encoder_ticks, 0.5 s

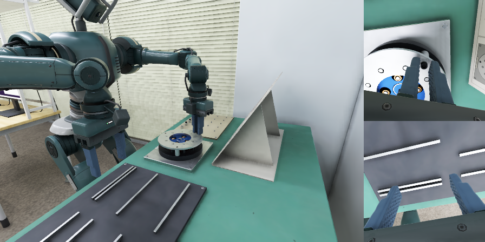R joints 95 64 -100 108 -89 85 44, 432 -302 113, -1 1 -100, 1 -100 -1, 71. L joints 86 18 -95 79 -93 83 131, 510 53 69, 0 0 -100, 94 -34 -1, 15. Torso joints 371. Base. Camera 780 -574 363, -44 82 -35, 89 46 -3
3133,2771,914,3275,1040,3010,2545,71,3022,2249,969,2942,993,2997,3541,15,371,0,0,2048

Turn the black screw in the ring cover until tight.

3133,2771,914,3275,1040,3010,2544,71,3016,2251,979,2946,985,3001,3945,15,371,0,0,2048
